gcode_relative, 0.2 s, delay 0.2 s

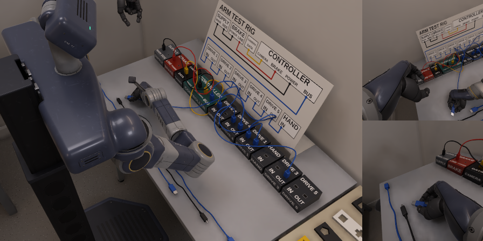R 305 281 15, -45 50 -74, 74 67 -1, 1, tips 15 35 124, 17 60 125, 7 44 66, -10 41 58, -21 40 53. L 379 363 312, 0 -34 -94, -100 -1 0, 15, tips 16 -26 124, 15 -68 125, 6 -43 74, -10 -40 66, -21 -39 60. Base. Camera -115 -774 1117, 35 57 -74, 85 -53 0

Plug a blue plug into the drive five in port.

T1 G91 G1 X-0.1 Y-0.7 Z7.3 A0.0 B0.0 C0.0 S0.0
T2 G91 G1 X0.0 Y0.0 Z0.0 A0.0 B0.0 C0.0 S14.4
